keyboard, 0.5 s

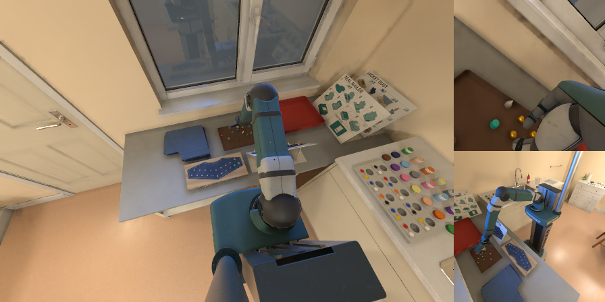R 78 863 698, 0 100 -1, -9 1 100, 10, tips 15 29 124, 15 64 126, 6 43 74. Base. Camera 933, 0 86 51, 100 0 0

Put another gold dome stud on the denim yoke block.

> d3 f16 w16 x1
